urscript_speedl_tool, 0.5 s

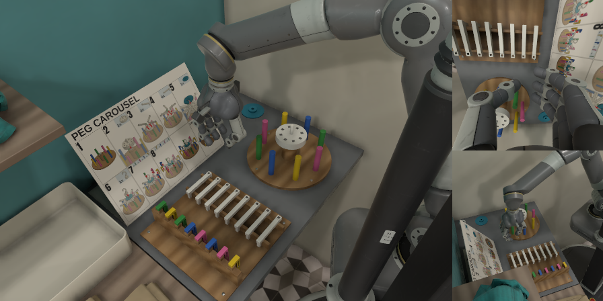R -40 672 717, -4 100 4, -76 -6 65, 22, tips 0 -26 176, 30 19 178, 0 19 178, -30 19 178. Base. Camera 847, -3 71 70, 100 4 0

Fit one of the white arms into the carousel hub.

speedl(in_tool([0.112, 0.051, 0.065, -0.06, 0.00, 0.01]), a=5)
rq_move(228)
set_thumb([0.000, 0.000, 0.005])
set_index([0.000, 0.007, 0.004])
set_middle([0.000, 0.008, 0.004])
set_ring([0.000, 0.008, 0.004])
set_base([0.000, 0.000, 0.000])
